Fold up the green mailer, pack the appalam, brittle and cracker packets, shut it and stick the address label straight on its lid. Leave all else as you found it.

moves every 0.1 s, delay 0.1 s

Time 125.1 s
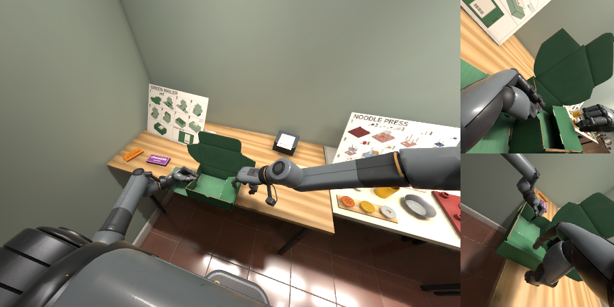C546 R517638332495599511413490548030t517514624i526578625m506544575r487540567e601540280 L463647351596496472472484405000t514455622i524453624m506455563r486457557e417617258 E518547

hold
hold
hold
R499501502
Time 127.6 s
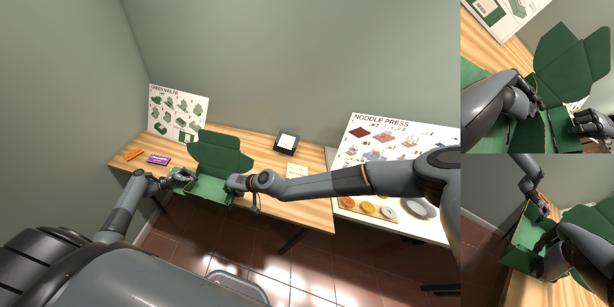C546 R506648332493599514413487548003t517532622i525560623m506544566r487541558e595551285 L463649350596496472472484405000t512451620i523459621m506455563r486457556e417617257 E518547

R503506498498500495500t501508498m500501498r500501499 Lt506494498i500505497
R504506498498500496500t501510497i499487495r500501499 Lt506493498m500500501r500500501
R504507498498499497500t502513495i499484493 Lm500500499r500500499
R504508498498499497500t502517494i498480492 Li500504498m500500498r500500498
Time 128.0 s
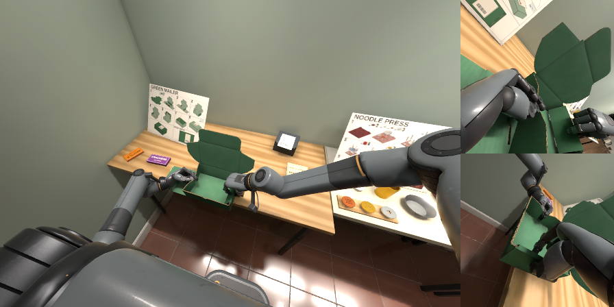C546 R507648332498599511413493549003t516533622i525560623m506545564r487542557e591545288 L463649350596496472472484405000t512451620i523459621m506455566r487458559e417617257 E518547

R505509497498500497500t502519492i498479490
R506510497t502520492i498478490 Lr500499499
Ri498480491 Lr500499499
R505511497t504521492i498479491 Li500507497m500500499
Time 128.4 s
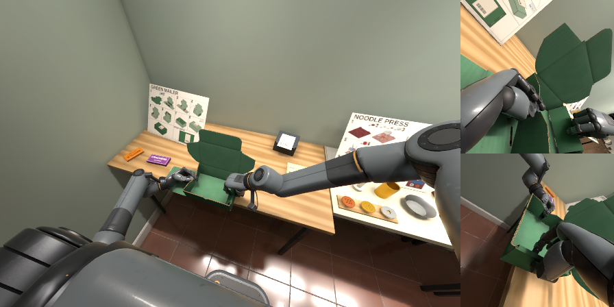C546 R507648332501600510413496549001t516534621i525559622m506545564r486542556e589543289 L463649350596496472472484405000t512451620i523459621m506455565r486458557e418617258 E518547

R505512498
R504514498499499498500
R504516498 Lt505506503i501492503m500501501r500501502
R505518498498499498500 Lm500501505r500502505
